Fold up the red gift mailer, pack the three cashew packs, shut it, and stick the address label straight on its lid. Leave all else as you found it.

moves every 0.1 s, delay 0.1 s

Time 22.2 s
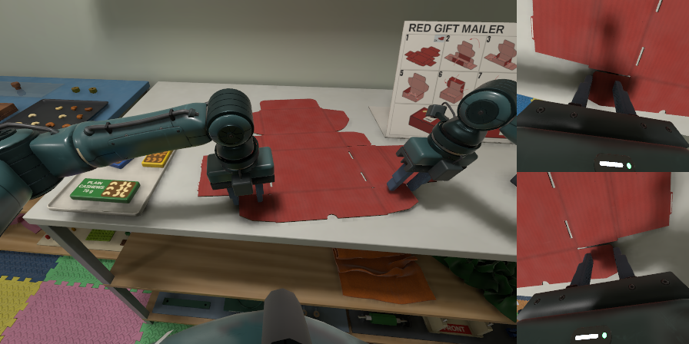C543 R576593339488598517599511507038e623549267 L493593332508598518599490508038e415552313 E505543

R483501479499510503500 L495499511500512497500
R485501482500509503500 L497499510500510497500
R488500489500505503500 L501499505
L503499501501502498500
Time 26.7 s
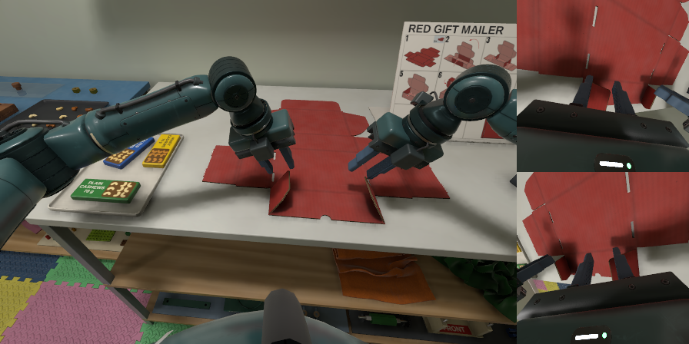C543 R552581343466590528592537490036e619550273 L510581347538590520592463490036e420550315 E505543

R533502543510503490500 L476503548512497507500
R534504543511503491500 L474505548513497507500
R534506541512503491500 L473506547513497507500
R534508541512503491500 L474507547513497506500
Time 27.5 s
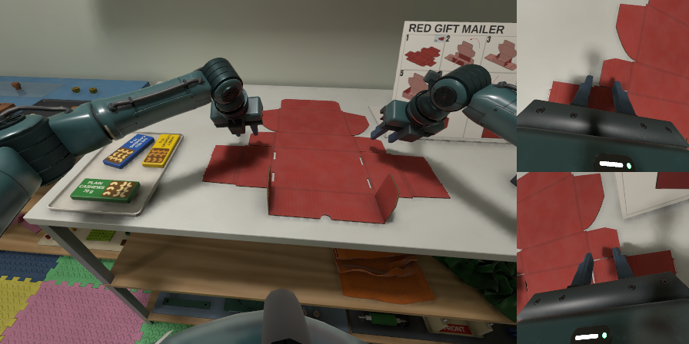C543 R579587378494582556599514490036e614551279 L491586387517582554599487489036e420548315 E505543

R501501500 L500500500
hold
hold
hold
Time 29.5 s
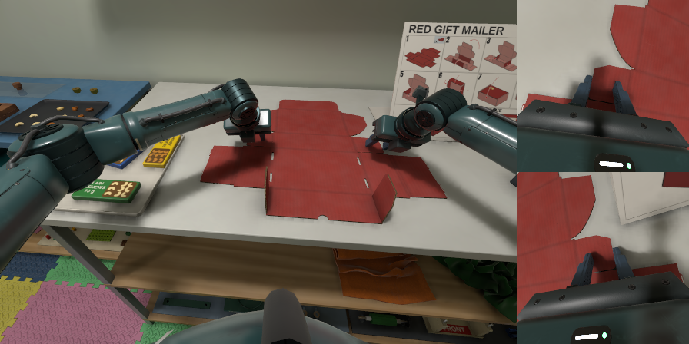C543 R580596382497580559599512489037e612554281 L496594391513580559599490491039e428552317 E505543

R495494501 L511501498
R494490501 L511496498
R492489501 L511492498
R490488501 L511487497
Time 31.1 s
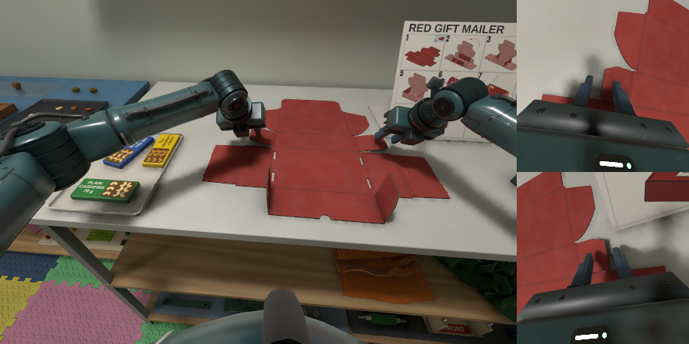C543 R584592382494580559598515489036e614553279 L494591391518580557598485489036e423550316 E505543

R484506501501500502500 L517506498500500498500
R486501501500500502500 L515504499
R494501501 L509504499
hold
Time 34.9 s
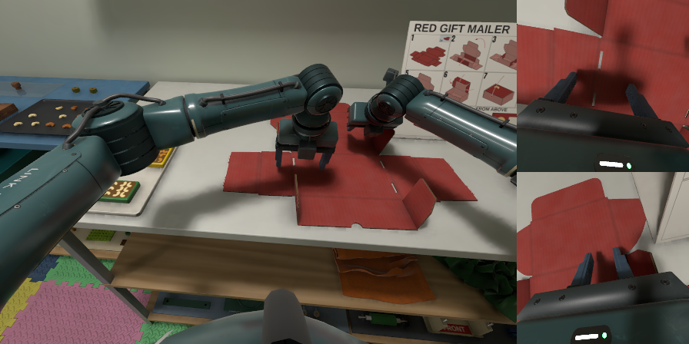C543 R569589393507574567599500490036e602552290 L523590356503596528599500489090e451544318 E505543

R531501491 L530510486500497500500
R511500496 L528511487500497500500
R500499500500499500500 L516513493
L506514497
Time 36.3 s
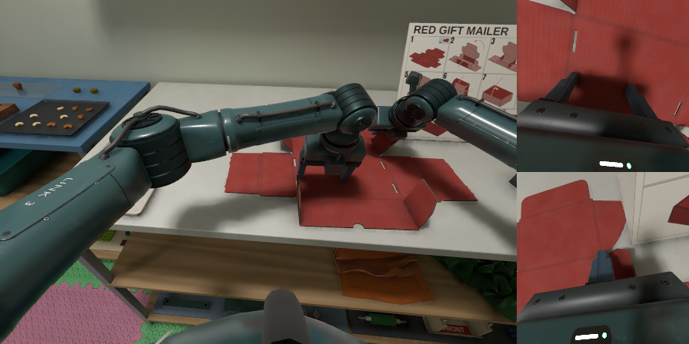C543 R580589390504574567600500494000e610552285 L536594352502595530600499494088e463547316 E505543

hold
hold
R501503503
hold
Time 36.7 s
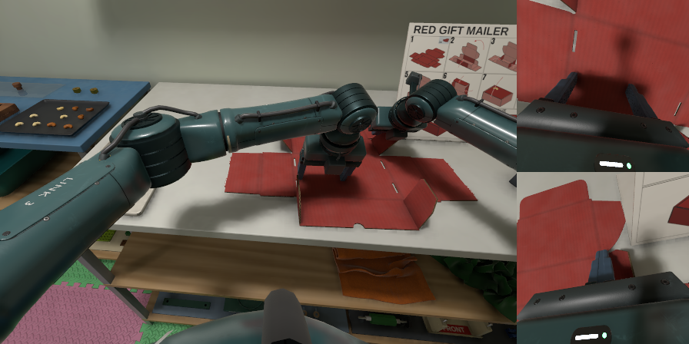C543 R581589390504574567600500494000e609552285 L536594352502595530600499494088e463547316 E505543

hold
R499495497e504493498 L502524499
R495483490 L501519499498500500500
R493474486 L501514500499500500500
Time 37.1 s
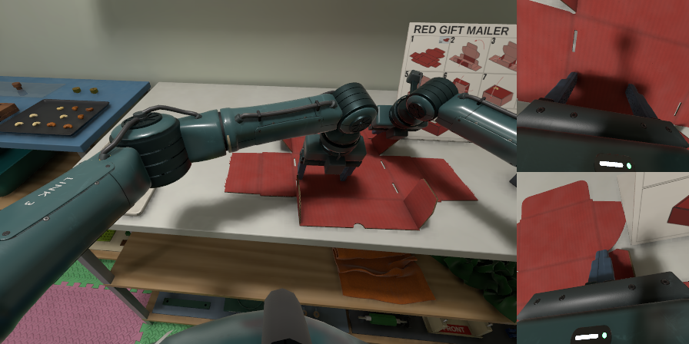C543 R580587389504574567600500494000e610551285 L536594351502596529600499494088e463547316 E505543

R492473484499500501536 L501508500
R492479487499500504500 L498506500500500500500
R491488491498500508500 L493506501500501500500e490500502
R490495493497501511500 L483506503e482500504
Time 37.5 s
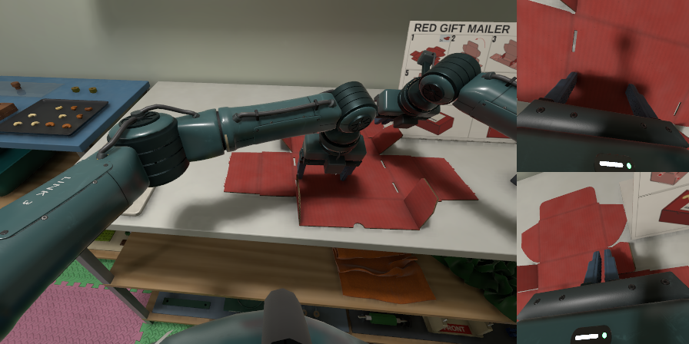C543 R576576382501575567600504494012e613547282 L535594351503595530600499494089e462547316 E505543

R489496494497501512500 L472507506499501500500e474502506
R488497494497500512500 L467507508499502500500
R489496494497500512500 L466507508
R490497494497500512500 L470507507500501500500
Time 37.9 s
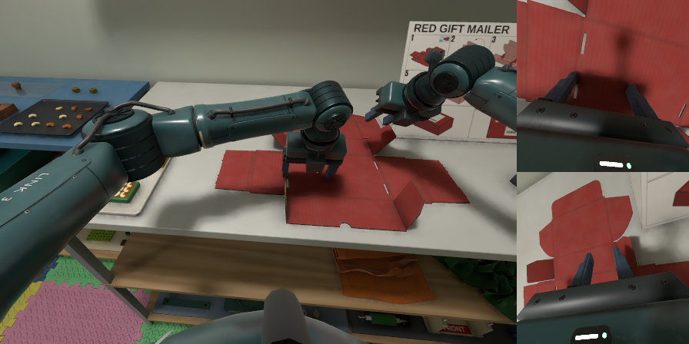C543 R571574379489576564598521492036e614547281 L525594353503595530600499491089e453546318 E505543

R490496494497500512500 L477507506499501500500
R492498496498500509500 L485507504
L491507502
L494507501500500500500
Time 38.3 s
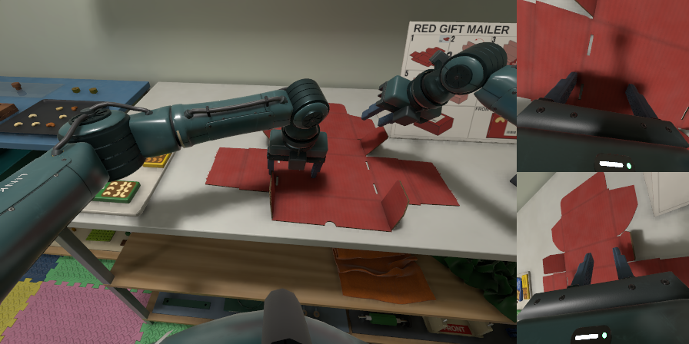C543 R567573377478576561593535491036e615548279 L519594354504596529599499490089e445547318 E505543

hold
hold
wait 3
R498500499
R498499499
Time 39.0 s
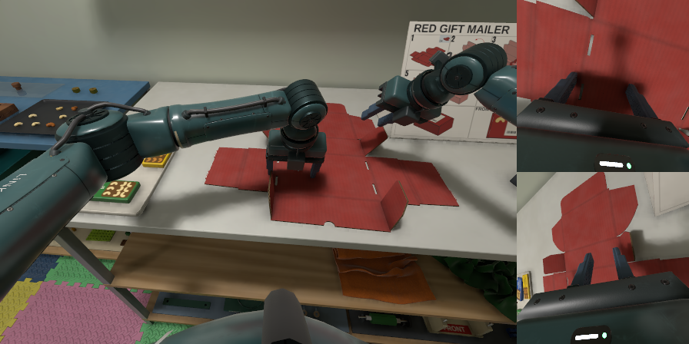C543 R567573377478576561593535491036e615548279 L518594354504595530599499489089e444547318 E505543

hold
hold
hold
R514504496500502499500 L496509502
R528508491 L496510502
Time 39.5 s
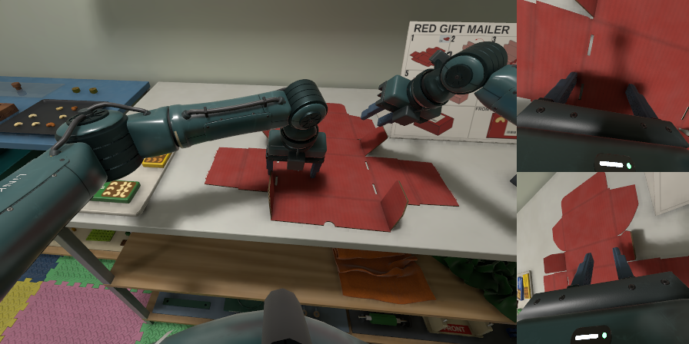C543 R567572377478576561593535491036e615548279 L518594354504595530599499489089e444547318 E505543

R531513493500502499500 L496511502
R523519500499502499500
R509525510
R498527516e493508507
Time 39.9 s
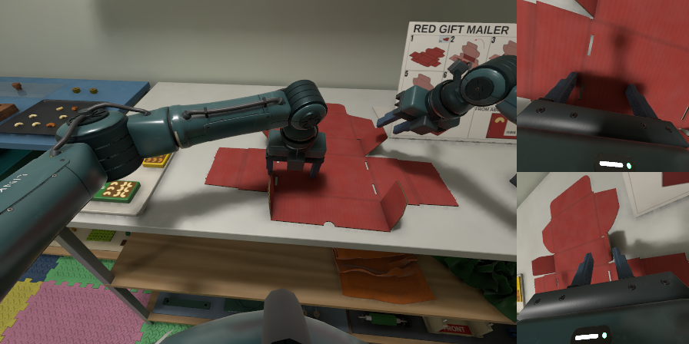C543 R578577374481576562594533488036e619550273 L518594354504595530599499489089e444547319 E505543

R487514513500500504500e492504510
R480497507501500508500e495500507
R474491504501500509500e495502506
R469494504501500509500e493504508
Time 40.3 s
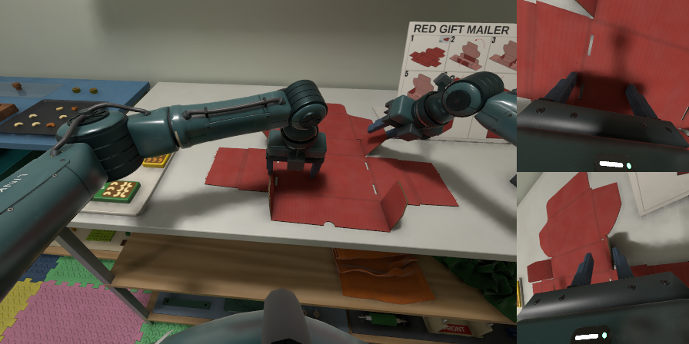C543 R575583379478576562592536488036e616552276 L518594354504595530599499489089e444547319 E505543

R466502505501500508500
R466511505501500507500
R470522505501500507500
R476528504500500505500
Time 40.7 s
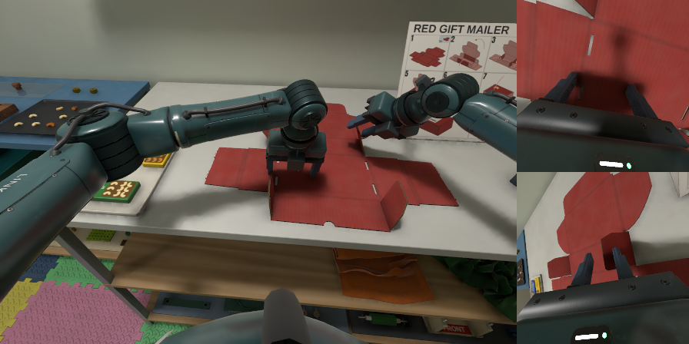C543 R560583380468571564586549489036e612554280 L518594354504595530599499489089e444547319 E505543

R486521503500500503500
R496507502500500500500
R508490501500501496500
R517480501500501491500
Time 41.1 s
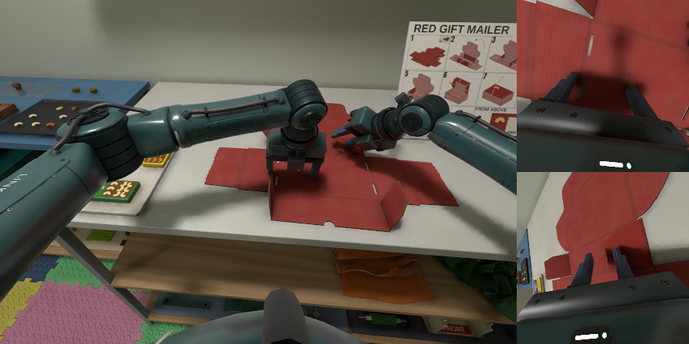C543 R554590381465569564584553489036e610559282 L518594354504595530599499489089e444547319 E505543

R523479502501501487500
R525486502502501485500
R522495504502502484500
R519501507501502483500
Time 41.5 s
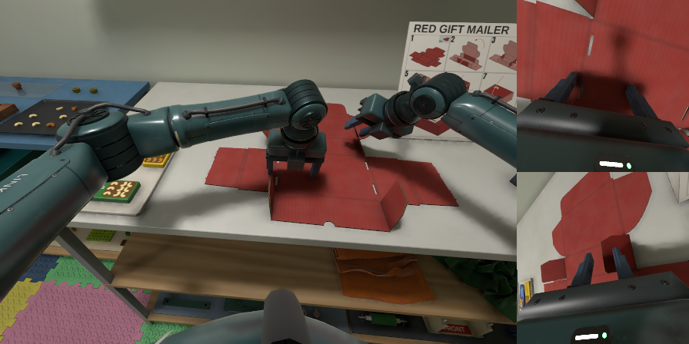C543 R561583382476572565591541488036e612553282 L518594354504595530599499489089e444547319 E505543

R515509510500501483500e494493508
R512515512500500484500
R510518514500500484500
R509518514500501485500
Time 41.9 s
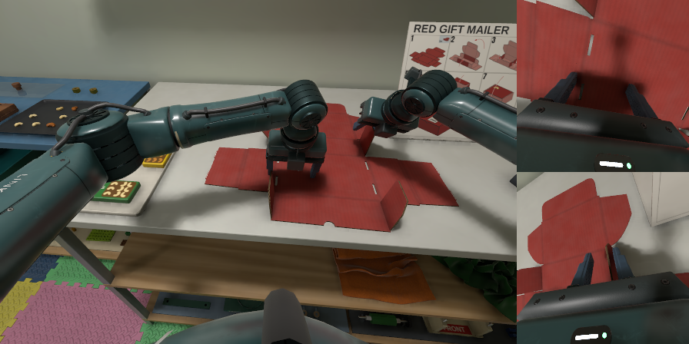C543 R569585385497575566598515487036e609551285 L518594354504595530599499489089e444547319 E505543

R506511509500501490500
hold
hold
hold
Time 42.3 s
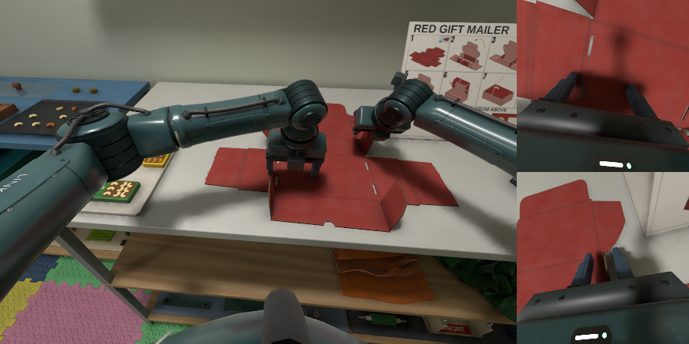C543 R572589388509574566599500487036e606551288 L518594354504595530599499489089e444547319 E505543

R501502501500500500464
R501502502
R501502502
L496508502499500500460
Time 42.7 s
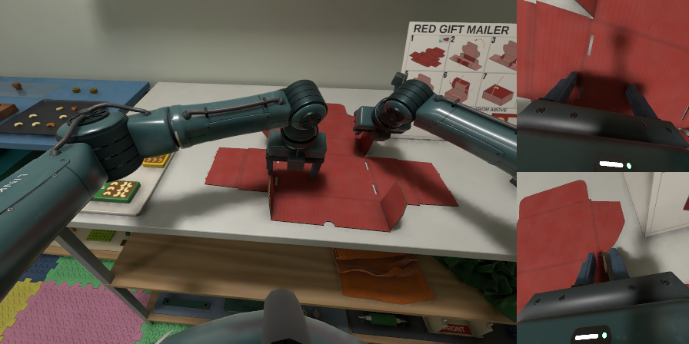C543 R572589389509574567599500487023e606552288 L518594354504595530599499489089e444547319 E505543

L496493505499500500460
L494477509501500499460
L489466516504500494460
L482469522507501490464
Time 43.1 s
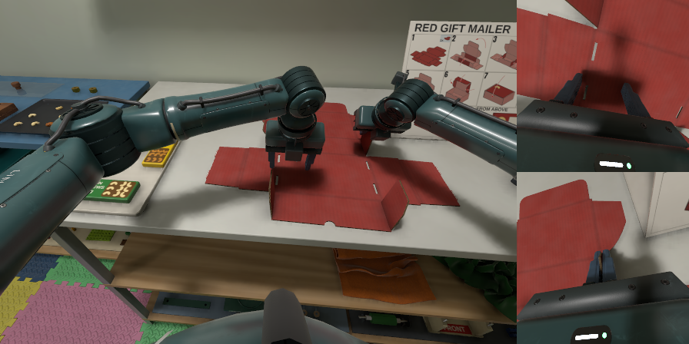C543 R572589388509574566599500487003e606551287 L517590356504595530599499490071e444545318 E505543

L477474527508501488500e462493498
L477477528509501488500
L479484531510499488500
L481492533510498488500
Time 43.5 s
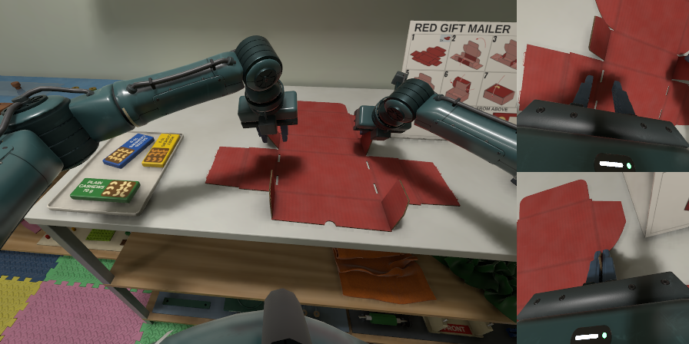C543 R572589388509574566599500487002e606551288 L508577368521588542598482487035e429542318 E505543

L484501535510497488500
L490509535509497489500
L499522530506498493500
L509527522
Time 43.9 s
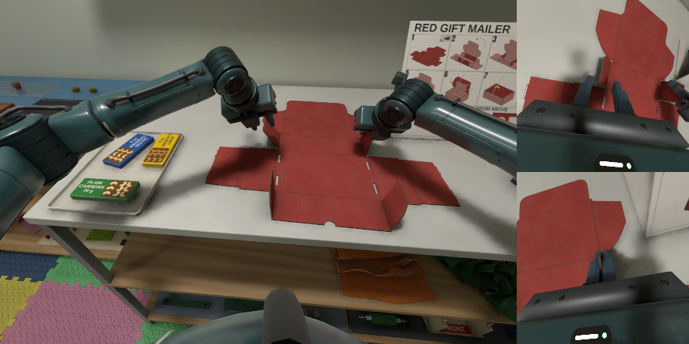C543 R572589388509574566599500487002e606551288 L502578383533578554594468488035e421548316 E505543

L519512510501500496500
L526492501500500493500
L530486496499500491500e514497503
L532493495498500491500e517500503
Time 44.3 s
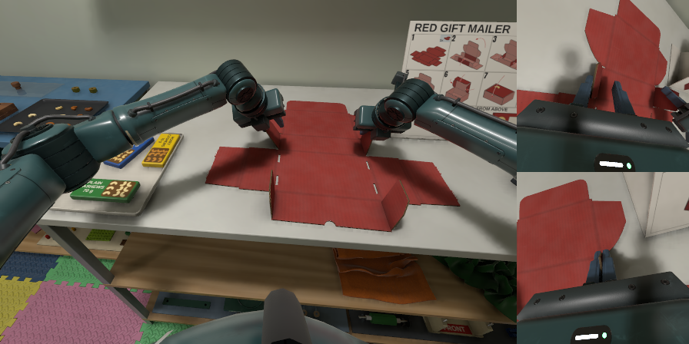C543 R572589388509574566599500487002e606551288 L511580386539574554591461488035e426552316 E505543

L534504495499500491500e518506502
L535511495499500492500
L531522495499500494500
L525527496500500495500
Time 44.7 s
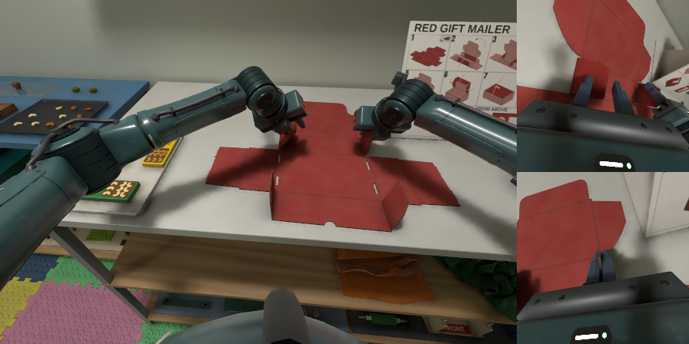C543 R572589388509574566599500487002e606551288 L525583384548570553586450489036e434553317 E505543

L514520498
L504505499499501500500
L492489498495503505500
L483477494491505510500
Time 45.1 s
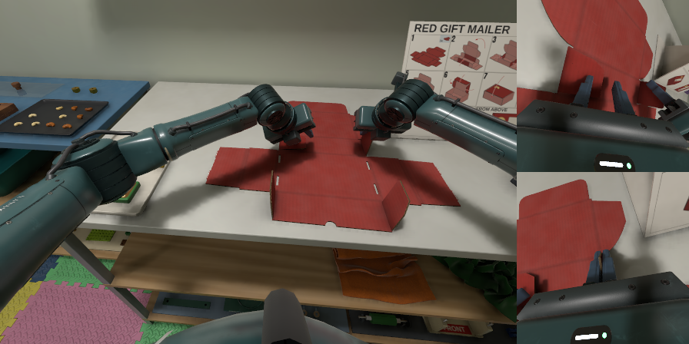C543 R572589388509574566599500487002e606551288 L529588383550570551585448489035e438558316 E505543

L483478481490506513500
L491490466491505515540
L497500458492504516540e503485502
L500506458492503516540e508485502
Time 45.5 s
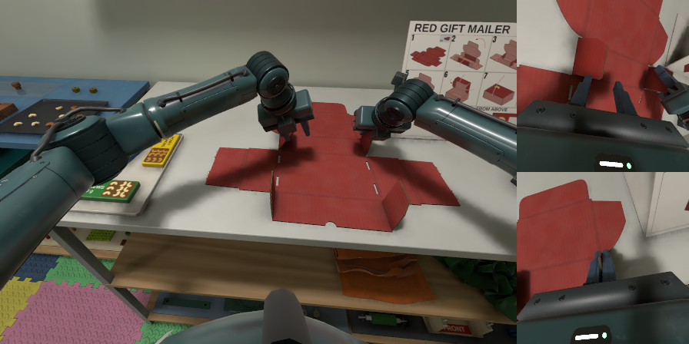C543 R572589388509574566599500487002e606551288 L523581373537584538593464488045e438549318 E505543

L502511463493502517540e518488502
L504514468495502518500
L504515470496502518500
L503514473496501517500
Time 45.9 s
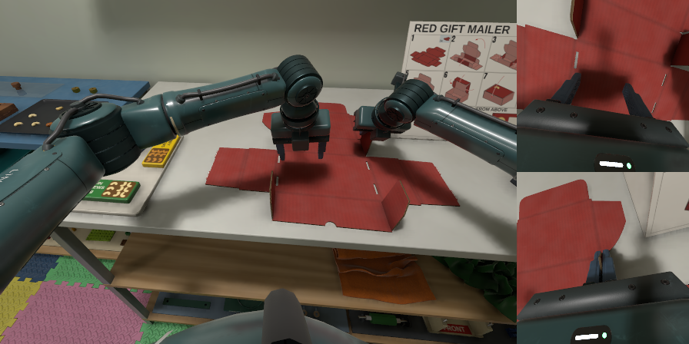C543 R572590388509574566599500487002e606551288 L524587358516594530598488487081e444545319 E505543

L502509483497500511500
L501503494499500504500
hold
hold
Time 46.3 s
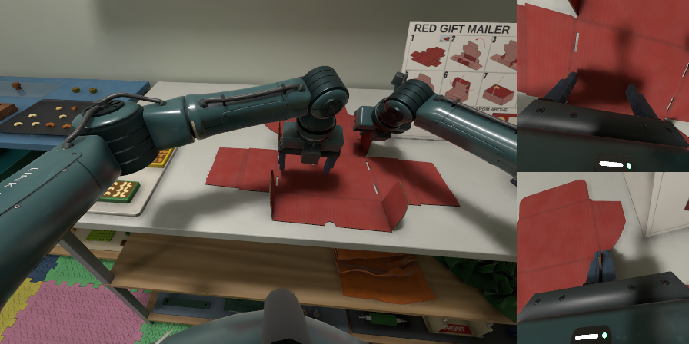C543 R572589388509574566599500487002e606551287 L525590352504596527599500487089e451544318 E505543

hold
hold
R500500500
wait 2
R500500499 L501509499
L501517499
L501519499
L500516500
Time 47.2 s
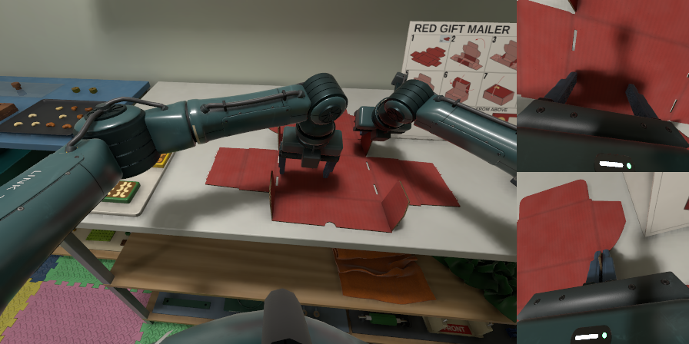C543 R572589388509574566599500487002e606552287 L525593352504596527599500486089e451546318 E505543

L500518500
R500500500 L499523500
L499524500
hold
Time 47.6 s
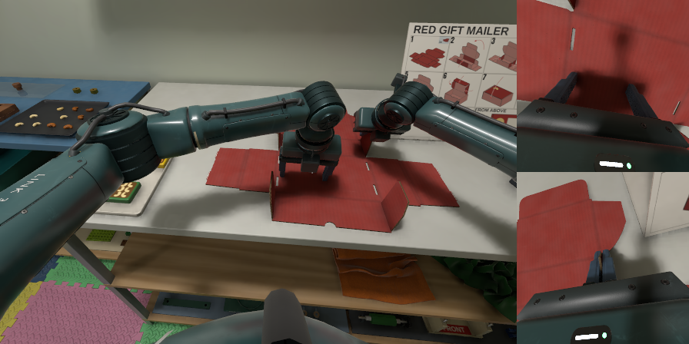C543 R572590389509574567599500487002e606552288 L525595353504596529599500486089e451547318 E505543

hold
R500497497496500501504
R499493493493500501500
R497488487489499502500
R496484482486499502500
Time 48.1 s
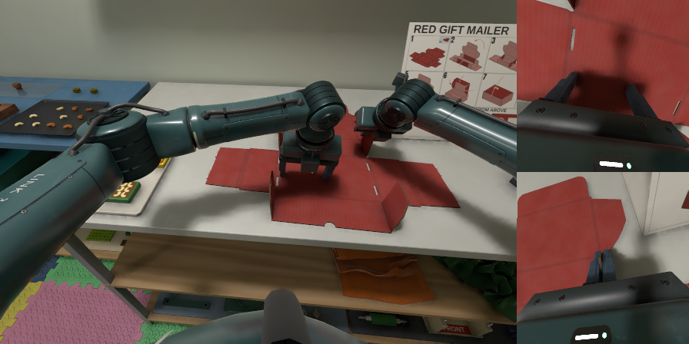C543 R573589387509575565599500486003e606551288 L525594353505596529599500486089e451547318 E505543

R495485477484499503500
R494487472483499503500
R493491468481498503500
R492496465479498504500e500487502
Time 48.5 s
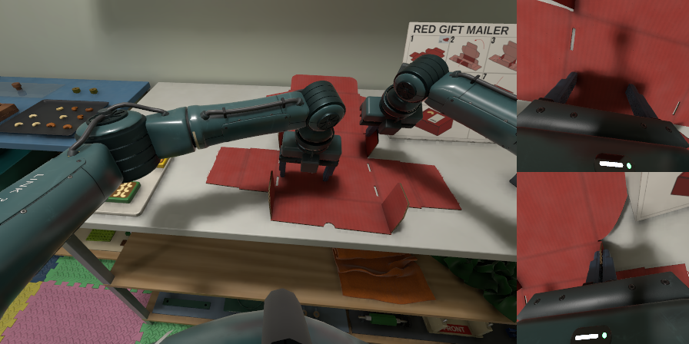C543 R572584379508586550599499485003e607547288 L526594352505596528599499484089e451547318 E505543

R492504466479498504500
R492511467480497503500
R492518471481497503504
R493523476482498503500
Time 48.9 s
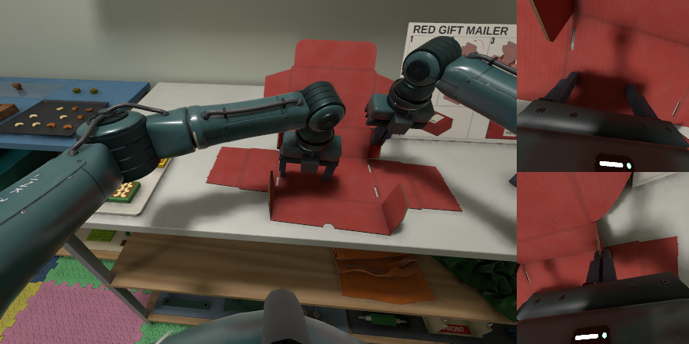C543 R570583368504595531599500485003e607544288 L526594352505596528599500484089e451547319 E505543

R495528484486498502500
R496532492490498502500
R497532498
R498530502497499501500
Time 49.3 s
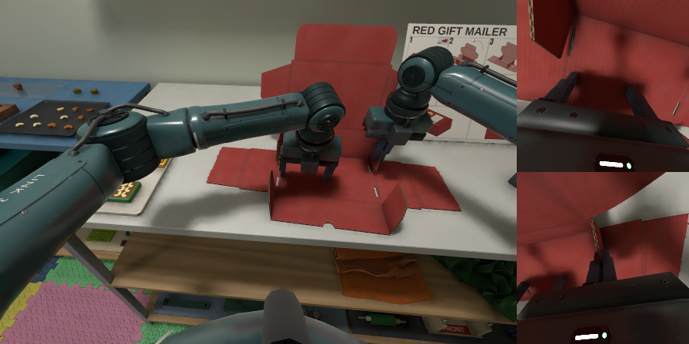C543 R569589359502599513599500486003e607546290 L526595353505596529599500484089e451547319 E505543

R498528504498499500500
R499529504
R499527504497499499500 L498525501
R499526504
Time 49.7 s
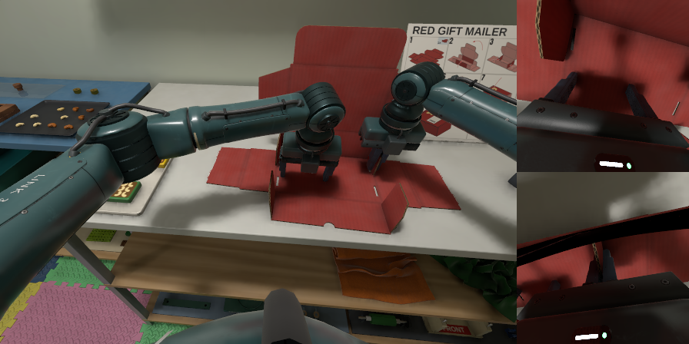C543 R569595359502599512599500485003e607549289 L526594353505595529599499485089e451547319 E505543

R499521503
R500521503
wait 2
R500522503497498499490 L498504500498498501500
R500523503 L496484497500498501460e496487502
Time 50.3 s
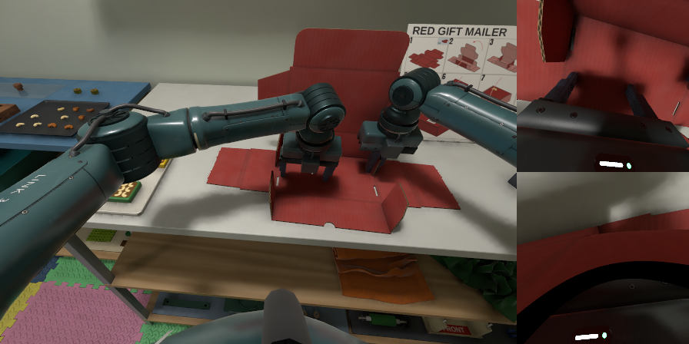C543 R569597359502599512599499486003e606549289 L526594353505595530599499485089e451547319 E505543

R500524503498499499500 L494466491505499499460
L491458484511500498460
L485464479514500498464
L481471477515499499500
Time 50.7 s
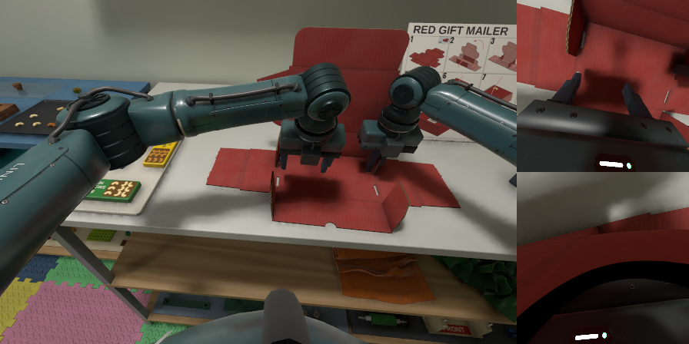C543 R568596359502599512599500486002e606549289 L523582348506593537599500486071e446541320 E505543

L474482475516499499500
L469495475516500499500
L471510480517500498500
Re497508501 L479519486516500498500e484506498
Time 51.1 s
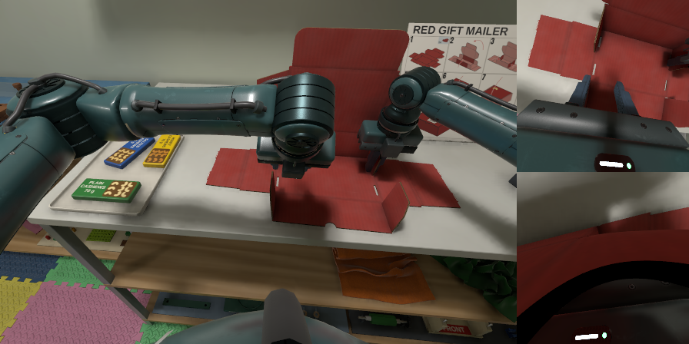C543 R568597359502599512599500486002e606549289 L512573336508581558599500487044e435537320 E505543

L489516493510500499500
hold
L500503502
hold
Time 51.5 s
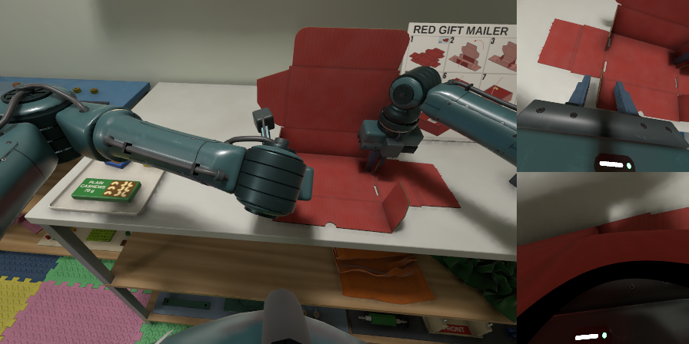C543 R568596359502599512599500486002e606549289 L506578332510570571599499486044e430539319 E505543

hold
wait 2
L501503504
L501504505
L501504505
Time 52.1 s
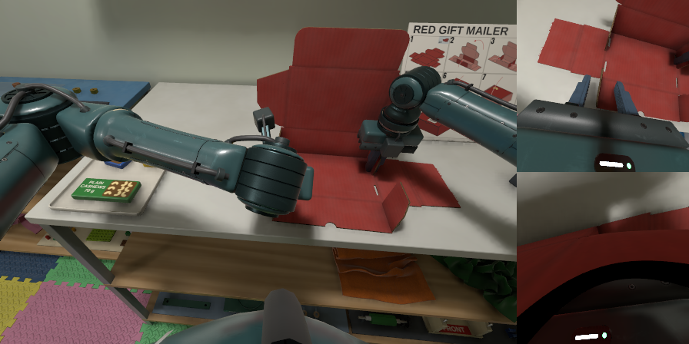C543 R568596359502599512599500486002e606549289 L506578332510570570599499487044e430539319 E505543

hold
hold
L502513502500500501480
L503523501
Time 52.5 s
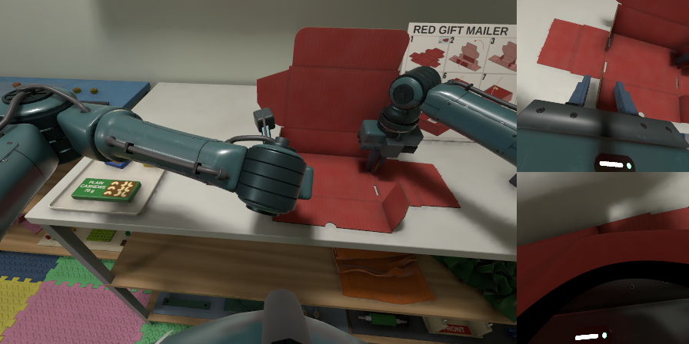C543 R568596359502599512599500486002e606549289 L506579332510570570599500487044e430539319 E505543

L502524501
L501518502
L501510502
hold
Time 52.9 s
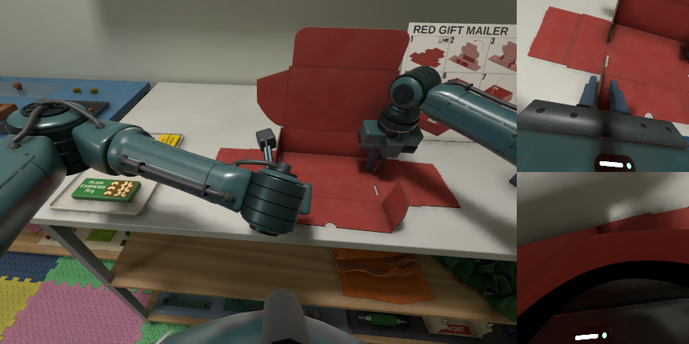C543 R568596359502599512599500486002e606549289 L507586332509570571599500487024e431544319 E505543

hold
L501502502499501500476
hold
hold
